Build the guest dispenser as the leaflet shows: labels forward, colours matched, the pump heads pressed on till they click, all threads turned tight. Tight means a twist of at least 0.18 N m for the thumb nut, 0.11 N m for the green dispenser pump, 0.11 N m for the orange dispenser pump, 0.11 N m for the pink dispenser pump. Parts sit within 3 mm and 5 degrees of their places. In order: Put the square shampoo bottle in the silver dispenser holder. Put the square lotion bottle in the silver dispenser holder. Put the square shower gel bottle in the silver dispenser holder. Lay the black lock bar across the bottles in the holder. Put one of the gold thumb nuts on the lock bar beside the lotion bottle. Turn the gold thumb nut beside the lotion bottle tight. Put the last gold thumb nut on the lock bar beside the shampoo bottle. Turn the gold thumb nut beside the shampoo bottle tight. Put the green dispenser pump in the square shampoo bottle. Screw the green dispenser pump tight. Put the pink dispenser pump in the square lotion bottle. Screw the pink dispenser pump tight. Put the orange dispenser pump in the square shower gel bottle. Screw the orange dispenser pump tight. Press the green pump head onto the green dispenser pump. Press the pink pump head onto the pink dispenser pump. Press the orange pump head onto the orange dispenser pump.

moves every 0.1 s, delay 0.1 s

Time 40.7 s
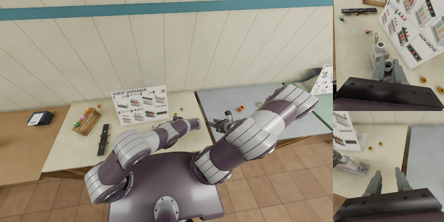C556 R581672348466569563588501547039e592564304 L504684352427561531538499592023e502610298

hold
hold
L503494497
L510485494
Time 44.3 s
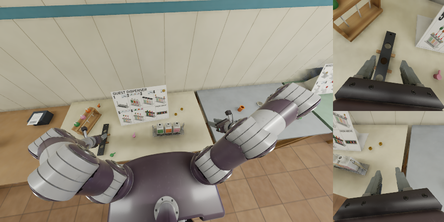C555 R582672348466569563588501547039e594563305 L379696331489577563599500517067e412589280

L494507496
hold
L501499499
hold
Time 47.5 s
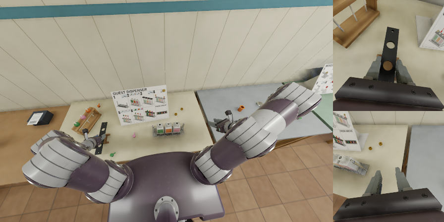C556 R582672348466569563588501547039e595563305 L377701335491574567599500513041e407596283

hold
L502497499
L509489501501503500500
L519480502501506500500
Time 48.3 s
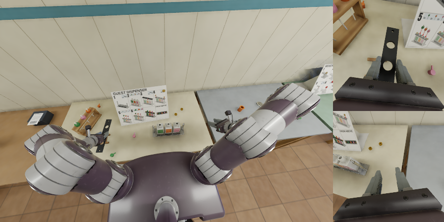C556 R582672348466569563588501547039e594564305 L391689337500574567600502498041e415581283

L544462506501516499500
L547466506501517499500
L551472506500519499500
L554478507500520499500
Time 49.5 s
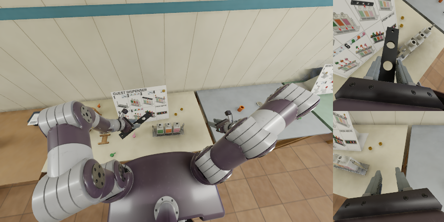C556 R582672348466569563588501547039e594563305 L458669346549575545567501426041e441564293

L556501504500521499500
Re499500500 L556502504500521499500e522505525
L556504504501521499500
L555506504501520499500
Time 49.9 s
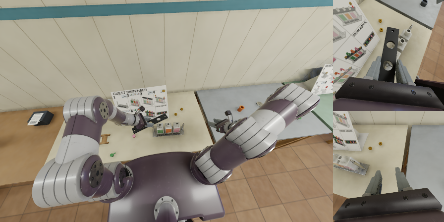C556 R582673348466569563588501547039e594564305 L482670349561575528541501409041e451567302

L554506504500520499500
L550507503500519499500
L536511502500514499500
L521513501501508499500
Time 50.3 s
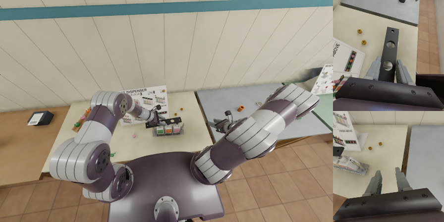C556 R581673348466569563588501547039e594564305 L504674351566574510514500401041e461573310

L509509499
hold
hold
L499499499
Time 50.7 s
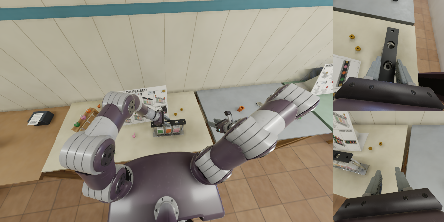C556 R581673348466569563588501547039e594564305 L508677351567574508510501401041e462576312

hold
hold
hold
L498499499
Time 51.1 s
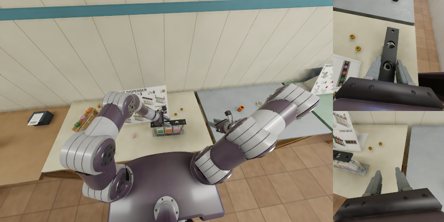C556 R581673348466569563588501547039e594564305 L508678351567574508510501401041e462576312

hold
hold
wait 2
L499500498499501500500
L499500497
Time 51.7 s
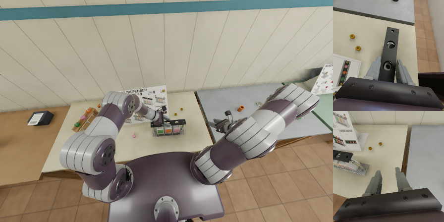C556 R581673348466569563588501547039e594564305 L508678351567574508510501401041e462576312

L499500497
L499501498
L499503498
L499504499
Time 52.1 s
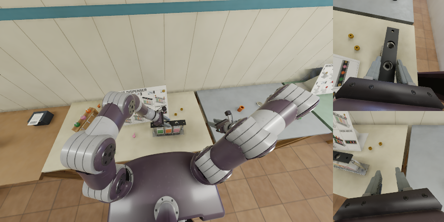C556 R581673348466569563588501547039e594564305 L508679351567574506509500400041e462577313

L499503499
L499504499
L499505499
hold
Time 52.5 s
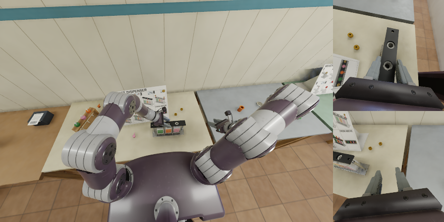C555 R581673348466569563588501547039e594564305 L508680351567574506509500400041e462578313

hold
hold
L499500499
L499498499
hold
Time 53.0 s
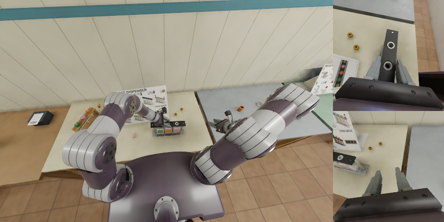C556 R581673348466569563588501547039e594564305 L508680351567574506509500400041e462578313

hold
L498499499
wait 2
L497498498
hold
L498499497
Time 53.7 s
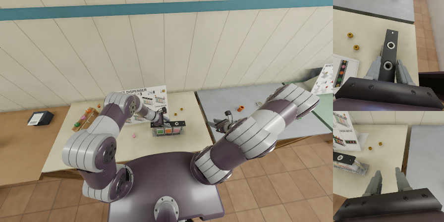C556 R581673348466569563588501547039e593564305 L508680351567574506509500400041e462578313

hold
L499499498
L499498499500501500500
hold
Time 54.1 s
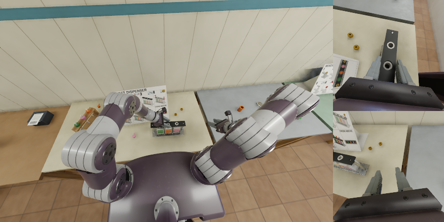C556 R581673348466569563588501547039e593564305 L508680351567574507510500400041e462578313

hold
L498499499
L498501499
L498502499
hold
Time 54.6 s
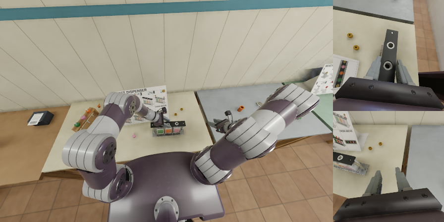C556 R581673348466569563588501547039e594564305 L508680351568574506509500400041e462579313

L498500499
hold
hold
L498504499
L498508499
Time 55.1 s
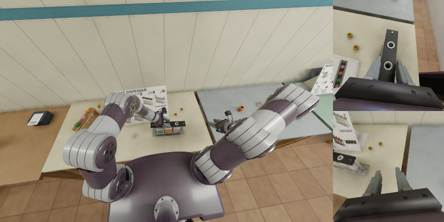C556 R581673348466569563588501547039e593564305 L508682351568573506509500400041e462579314

L498509498
L498508499
hold
hold
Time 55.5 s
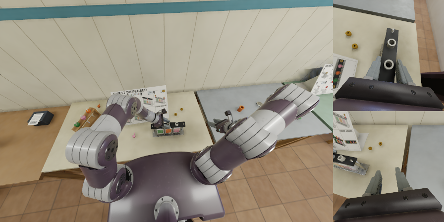C556 R581673348466569563588501547039e594564305 L508685351568573506509500400041e462582315

hold
R495501502497492498500 L499500498500500501515
R491504504493484495504 L498499498
R487507507490475492500 L493491499
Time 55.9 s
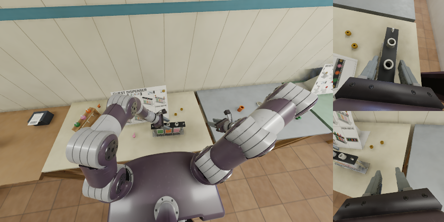C556 R580674349461573556582501557042e592563308 L508685351568574506509500400056e462582315

R486509510488469489503 L487482500
R486510511488466486500 L479476504500497500500
R486510511490465484503 L473473510500494500500
R487509511492465484500 L468474517500491500500
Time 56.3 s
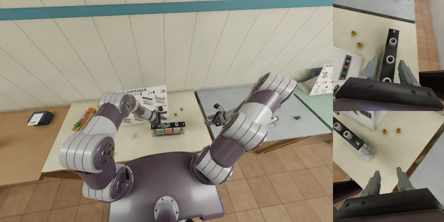C556 R574678354457588522546500589048e583563320 L499676353567574509513500401056e457574312

R488509512495465484500 L465475522500489500500
R489509513497463484500 L464476524500488500500
R488509514499463486504 L465477524500488500500
R488508516501462488500 L467478523500488500500
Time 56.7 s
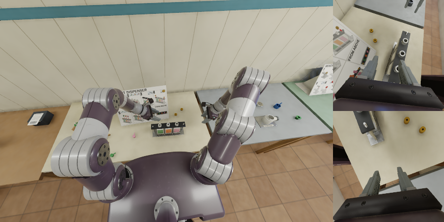C556 R570683360473596498494501600052e573566330 L485666363565574521530500405056e450568310

R488508516503462490500 L469480520500489500500
R487509517503461493500 L476484515500492500500
R486509517503461495500 L484489510500495501500
R486509518502461497500 L492494505500497501500
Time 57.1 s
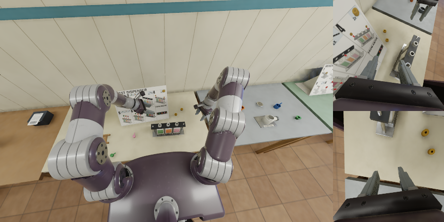C556 R565687367488599490440500580052e563570337 L475660370562574528541500409056e446565309

R486508518501461499500
R486508518500461500500
R486509518501461500500
R486509518501461500500
